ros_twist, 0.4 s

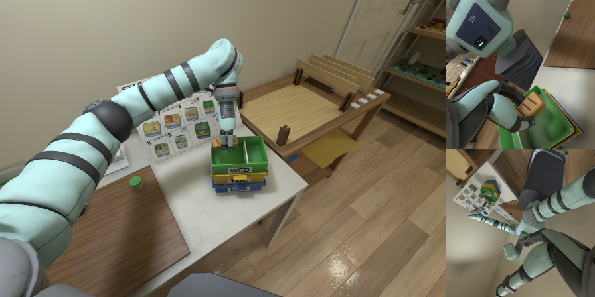R 140 -453 630, 38 83 41, -28 53 -80, 81, tips 13 -10 103, 18 89 104, 3 90 105. L 478 126 201, 9 4 -100, 91 41 10, 29, tips 14 -19 105, 20 -60 105, 6 -60 105. Base. Head 16 42. Camera 136 21 571, 63 21 -75, 28 -96 -4

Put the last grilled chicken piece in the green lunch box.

right_twist: {linear: {x: 0.000, y: -0.001, z: 0.000}, angular: {x: 0.00, y: 0.00, z: 0.00}}
right_gripper: {position: 0.081}
right_thumb: {thumb_x: 0.000, thumb_y: 0.000, thumb_z: 0.000}
right_index: {index_x: 0.000, index_y: 0.000, index_z: 0.000}
right_middle: {middle_x: 0.000, middle_y: 0.000, middle_z: 0.000}
left_twist: {linear: {x: 0.026, y: -0.009, z: -0.028}, angular: {x: 0.01, y: 0.02, z: -0.20}}
left_gripper: {position: 0.014}
left_thumb: {thumb_x: 0.000, thumb_y: 0.000, thumb_z: 0.000}
left_index: {index_x: 0.000, index_y: 0.000, index_z: 0.000}
left_middle: {middle_x: 0.000, middle_y: 0.000, middle_z: 0.000}
cmd_vel: {linear: {x: 0.000, y: 0.000}, angular: {z: 0.000}}
head: {pan: 0.00, tilt: 0.00}
